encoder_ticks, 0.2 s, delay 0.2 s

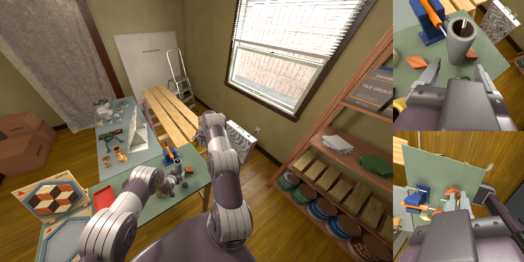R joints 24 58 6 67 0 48 38, 538 -400 1090, 1 0 -100, -88 -47 0, 13. L joints -39 63 31 74 0 -38 0, 493 -164 974, 59 -48 -65, -63 -78 0, 83. Torso joints 927. Base. Camera 15 -44 1809, 64 -37 -68, -50 -86 0
2319,2713,2121,2811,2048,2590,2484,13,1602,2764,2400,2893,2047,1620,2052,83,927,0,0,2048

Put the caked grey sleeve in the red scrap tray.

2319,2710,2122,2815,2048,2588,2484,0,1609,2888,2302,2727,2056,1742,2044,79,927,0,0,2048
